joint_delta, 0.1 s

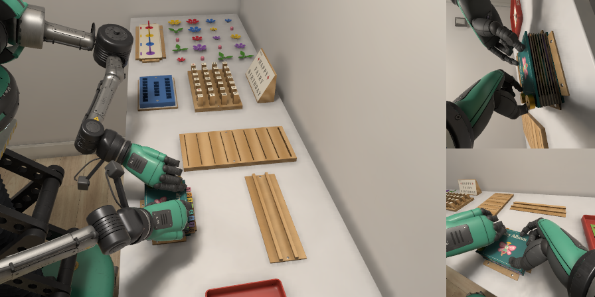R joints 23 78 -35 118 95 -27 26, 460 -189 59, -8 67 -74, 99 12 0, 38, tips 18 10 125, 16 83 125, 6 44 72, -10 41 65, -22 39 58. L joints 81 12 -102 108 6 -84 38, 481 -88 56, 66 39 -65, -56 82 -8, 19, tips 15 -23 124, 15 -71 125, 6 -43 74, -10 -40 66, -21 -39 60. Torso joints 223. Base. Camera 502 -804 719, 10 78 -62, 99 -11 2

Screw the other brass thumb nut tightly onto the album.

R500497497498496497501499t497500500i499500500m500500500r500500500l501500499 L500500501499501501499481t500488500i500501500m500500500r500500500l500500500 B500500500
